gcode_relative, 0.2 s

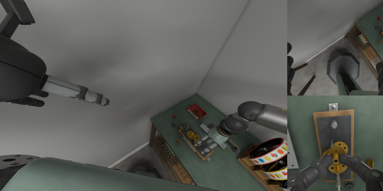R 375 -345 138, 0 1 -100, -63 77 0, 7, tips 0 -13 144, 23 88 141, 0 13 146, -23 88 140. L 243 194 594, 42 0 -91, 0 -100 0, 126, tips 0 76 145, 23 -74 147, 0 -74 147, -23 -74 147. Base. Camera 130 11 752, 66 10 -74, 15 -99 0

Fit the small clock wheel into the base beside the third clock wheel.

T1 G91 G1 X2.4 Y-4.9 Z-2.8 A0.0 B0.0 C0.0 S0.0
T1 M100 (ring) 0.0 -5.5 3.4
